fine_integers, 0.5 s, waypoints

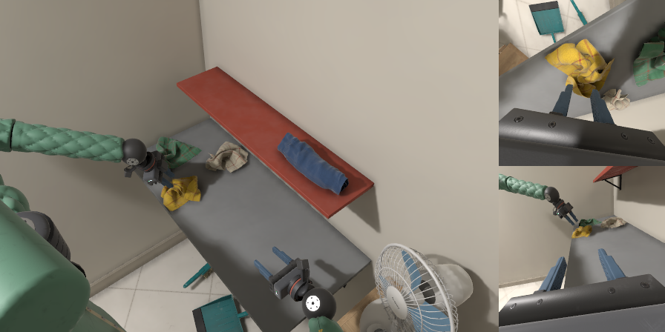R 585 120 161, -7 98 -17, 100 7 0, 60. L 506 610 103, 46 -8 -88, 55 81 21, 35. Base. Camera 208 -330 1164, 39 57 -72, 82 -57 0
58485,11981,16123,-12834,-13724,-10763,6016,50624,60972,10339,8406,25245,962,3454,0,0,0

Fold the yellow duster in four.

58449,11998,16139,-12832,-13728,-10766,6016,50565,58908,8659,14723,21642,4755,3454,-3,3,1
